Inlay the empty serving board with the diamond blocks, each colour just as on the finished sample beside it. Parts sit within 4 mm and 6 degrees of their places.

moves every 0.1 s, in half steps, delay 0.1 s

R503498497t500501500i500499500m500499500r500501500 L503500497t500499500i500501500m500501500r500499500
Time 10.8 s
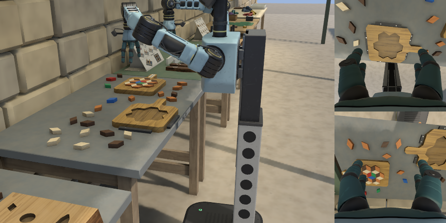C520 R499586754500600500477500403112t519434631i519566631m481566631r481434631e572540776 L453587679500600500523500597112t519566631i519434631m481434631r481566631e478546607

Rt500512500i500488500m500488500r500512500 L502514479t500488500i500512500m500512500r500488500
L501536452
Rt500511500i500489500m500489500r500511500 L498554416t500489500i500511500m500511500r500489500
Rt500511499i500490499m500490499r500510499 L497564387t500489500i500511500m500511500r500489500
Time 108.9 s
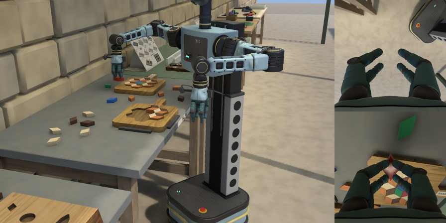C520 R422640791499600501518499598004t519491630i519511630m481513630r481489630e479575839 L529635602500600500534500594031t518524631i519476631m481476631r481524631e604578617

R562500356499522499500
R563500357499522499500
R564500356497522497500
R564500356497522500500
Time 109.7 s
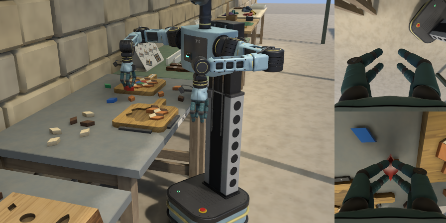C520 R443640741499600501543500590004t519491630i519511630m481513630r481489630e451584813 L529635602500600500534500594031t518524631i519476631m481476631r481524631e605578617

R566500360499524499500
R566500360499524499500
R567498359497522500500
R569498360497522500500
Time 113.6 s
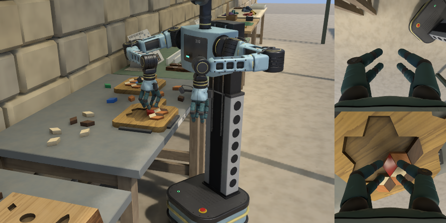C520 R474643676500600500573500568027t519478631i519522631m481522631r481478631e447590749 L529635602500600500534500594031t518524631i519476631m481476631r481524631e605578617

R445476602500498500500
R430492627
R426498637
R426500640
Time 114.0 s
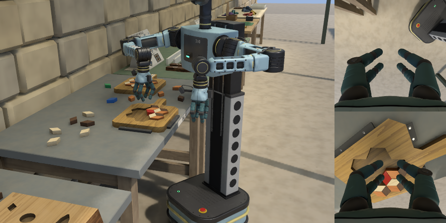C520 R463640695500600499573501568028t519478631i519522631m481522631r481478631e441589769 L529635602500600500534500594031t518524631i519476631m481476631r481524631e605578617

R427500638
R427500638
R426502640
R426502640501498499500
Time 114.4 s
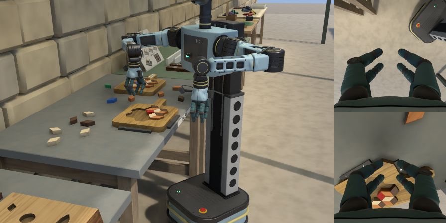C520 R450640719500600499573501568028t519478631i519522631m481522631r481478631e443587796 L529635602500600500534500594031t518524631i519476631m481476631r481524631e605578617

R426500640
R426500640
R426500640
R424500638
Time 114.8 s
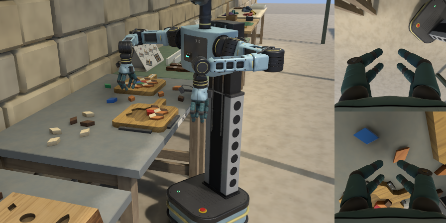C520 R437641743501600499572500569028t519478631i519522631m481522631r481478631e454583818 L529635602500600500534500594031t518524631i519476631m481476631r481524631e605578617

R424500638
R427500638503498500500
R427500638
R427500638
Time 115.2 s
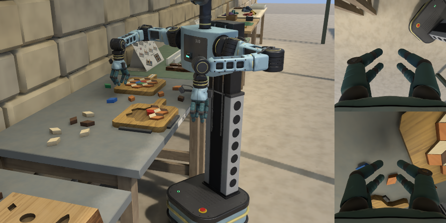C520 R424641767501600499572500570028t519478631i519522631m481522631r481478631e466579830 L529635602500600500534500594031t518524631i519476631m481476631r481524631e605578617

R426502637
R426508637
R427518635
R429534634
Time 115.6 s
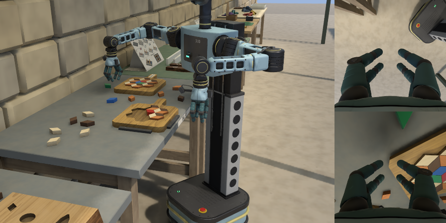C520 R411642790501600499572500570028t519478631i519522631m481522631r481478631e472577835 L529635602500600500534500594031t518524631i519476631m481476631r481524631e605578617

R432546626503498503500
R447554601
R463554571
R482546539
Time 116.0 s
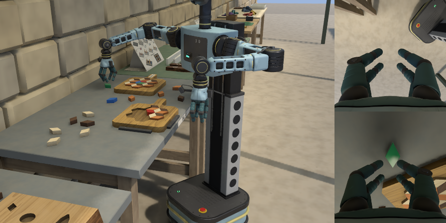C520 R401651809501600500571500570028t519478631i519522631m481522631r481478631e470578834 L529635602500600500534500594031t518524631i519476631m481476631r481524631e605578617

R492536518
R498522504
hold
hold
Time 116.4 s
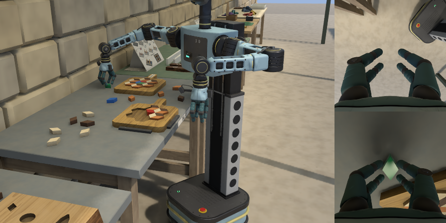C520 R399655811500600500571500570028t519478631i519522631m481522631r481478631e469579833 L529635602500600500534500594031t518524631i519476631m481476631r481524631e605578617

R503500500
hold
Rt500505500i500495500m500496500r500506500
R503500500
R503502500499498501500t500505500m500496500
Rt500505500i500495500m500496500r500506500
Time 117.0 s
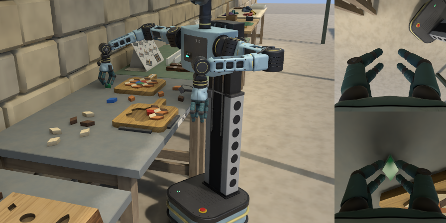C520 R399656811500600500571500570020t519482631i519518631m481519631r481483631e469579833 L529635602500600500534500594031t518524631i519476631m481476631r481524631e605578617

Rt500505500i500495500m500496500r500506500
Rt500505500i500495500m500496500r500506500
Rt500502499i500497499m500498499r500504498
Rt500505498i500491497m500492497r500509496
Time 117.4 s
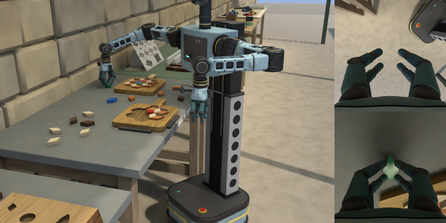C520 R399656811500600500570500571014t519486632i519516632m481517631r481486632e470579833 L529635602500600500534500594031t518524631i519476631m481476631r481524631e605578617

Ri500491496
hold
R501498501
R501490501t500504499i500494498m500495499r500506498
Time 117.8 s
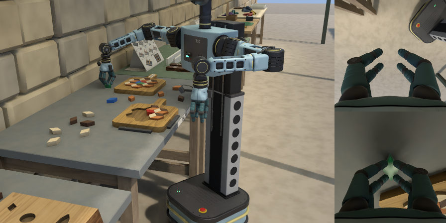C520 R400656811500600500570500571007t519489630i519512630m481513629r481490630e470579833 L529635602500600500534500594031t518524631i519476631m481476631r481524631e604578617

R503476500t500504499i500493498m500494499r500508498
R507454490500496500500t500504498i500492497m500493497r500509496
R515436478500492500500t500505498i500490497m500491497r500510496
R527430450500486500500i500489496m500490496r500511495
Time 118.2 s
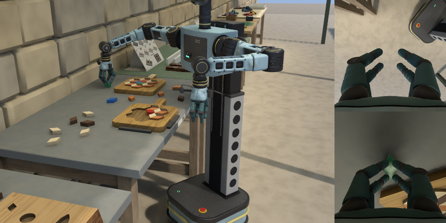C520 R400651810500600500570500572006t519490630i519512630m481512630r481490630e471577834 L529635602500600500534500594031t518524631i519476631m481476631r481524631e604578617

R542436422500480500500t500506497i500488495m500489495r500512494
R554458394500476500500t500507497i500486494m500488495r500514494
R562478377499474499500t499508496i500485493m500487494r500515493
R567492367499474499500t499509496i500484492m500485493r500516492
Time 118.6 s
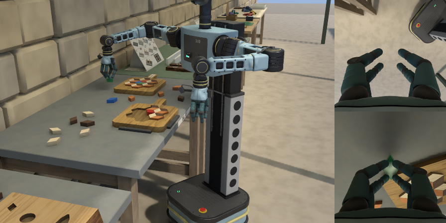C520 R407641796499600500561500580006t519490630i519512630m481512630r481490630e472576835 L529635602500600500534500594031t518524631i519476631m481476631r481524631e604578617

R570498364500474497500
R571500363499474499500
R571500363499474499500
R571500363499474499500
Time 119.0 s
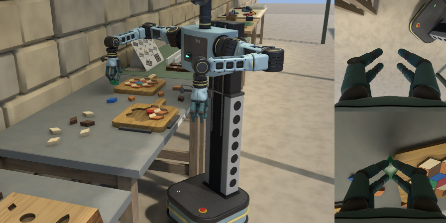C520 R418641772499600500547500588006t519490630i519512630m481512630r481490630e466579831 L529635602500600500534500594031t518524631i519476631m481476631r481524631e604578617

R571498363499474499500
R570500364499474499500e432528426
R570498364499474499500e433528415
R570498364499474499500
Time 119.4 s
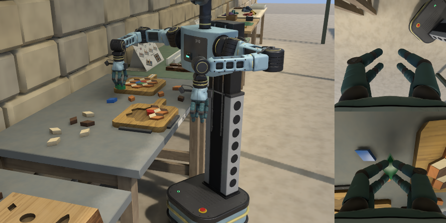C520 R430641748500600500533500594006t519490630i519512630m481512630r481490630e454585818 L529635602500600500534500594031t518524631i519476631m481476631r481524631e605578617

R571498366499474499500
R571500366497474500500
R568500366497474500500
R570498367497474500500
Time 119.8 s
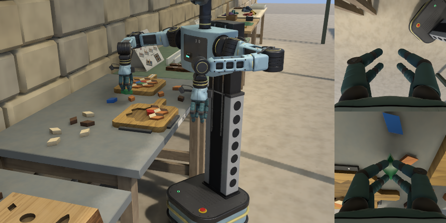C520 R442641724500600500517499598006t519490630i519512630m481512630r481490630e444590798 L529635602500600500534500594031t518524631i519476631m481476631r481524631e605578617

R568498366499476501500
R570498367499476501500
R570500364497474500500
R570500367499474499500
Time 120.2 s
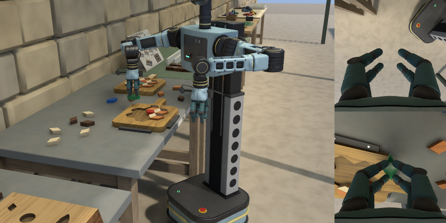C520 R454640701500600501503499600006t519490630i519512630m481512630r481490630e442593772 L529635602500600500534500594031t518524631i519476631m481476631r481524631e605578617

R568500369497474500500
R564504376497476500500
R558510387497476500500
R546514412497480500500
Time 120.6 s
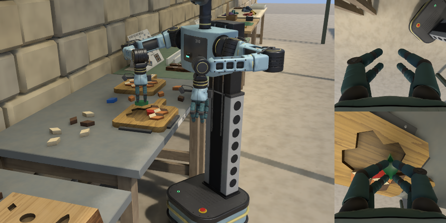C520 R466641677500600501487499599006t519490630i519512630m481512630r481490630e448593749 L529635602500600500534500594031t518524631i519476631m481476631r481524631e605578617

R533516436497486500500
R516512465497492500500
hold
hold
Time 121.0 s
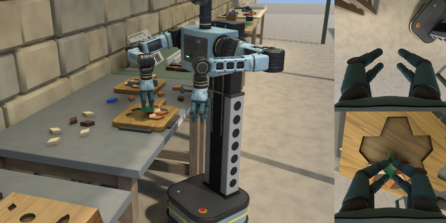C520 R471644666500600501479499598006t519490630i519512630m481512630r481490630e453593740 L529635602500600500534500594031t518524631i519476631m481476631r481524631e605578617

hold
R500500503499500501500
hold
hold
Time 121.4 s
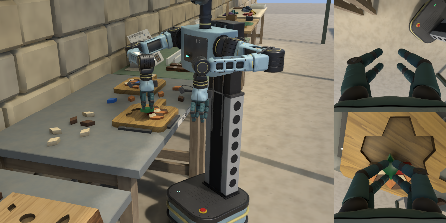C520 R471644666500600500478500598006t519490630i519512630m481512630r481490630e453593740 L529635602500600500534500594031t518524631i519476631m481476631r481524631e605578617

hold
hold
R500498506
R498498507
hold
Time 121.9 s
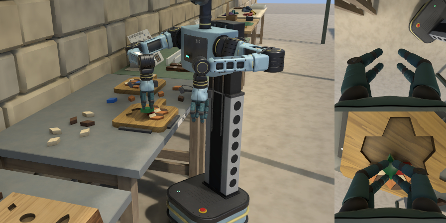C520 R471644666500600500478500598006t519490630i519512630m481512630r481490630e452593741 L529635602500600500534500594031t518524631i519476631m481476631r481524631e605578617

hold
hold
R501500501500504500500
R501504501500506500500
R501512501
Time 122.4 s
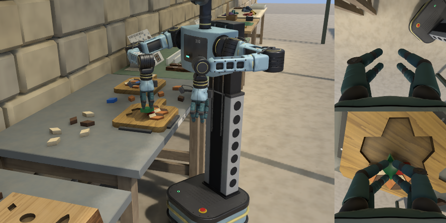C520 R471644666500600500480500598006t519490630i519512630m481512630r481490630e452593741 L529635602500600500534500594031t518524631i519476631m481476631r481524631e605578617

R501518501
R501524501
R501524501
R507520504
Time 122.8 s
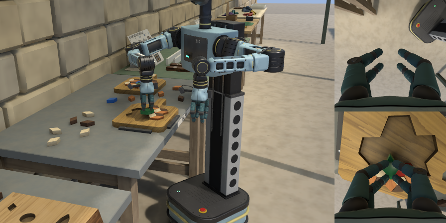C520 R471647666500600500481500598006t519490630i519512630m481512630r481490630e453595741 L529635602500600500534500594031t518524631i519476631m481476631r481524631e605578617

R510514504
R510506504
hold
hold
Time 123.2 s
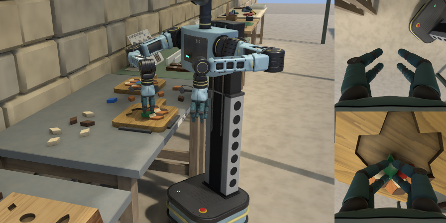C520 R472650666500600500481500598006t519490630i519512630m481512630r481490630e453596741 L529635602500600500534500594031t518524631i519476631m481476631r481524631e605578617

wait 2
R503500503
Rt499504498i500489495m500490496r500510495
Rt499495500i500501499m500501499r500498499
R503498503t499489501i500509500m500509501r500489500
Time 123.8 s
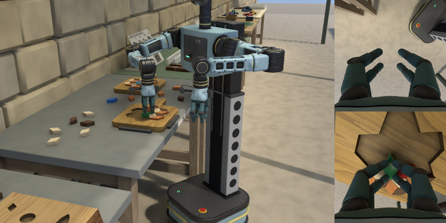C520 R472650666500600500481500598006t519489630i519512630m481512630r481490630e453596741 L529635602500600500534500594031t518524631i519476631m481476631r481524631e605578617

R501486504t500488502i500511501m500511502r500488501
R498472504t500492501
R493454510500498500500i500504501m500504501
R485444522500496500500
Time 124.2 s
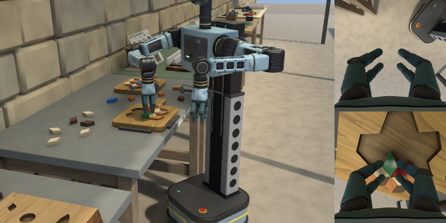C520 R472646667500600500481500598027t519478631i519522631m481522631r481479631e453594741 L529635602500600500534500594031t518524631i519476631m481476631r481524631e605578617

R462456553500490500500
R437476582500486500500
R421492606501482499500
R415498611501480499500
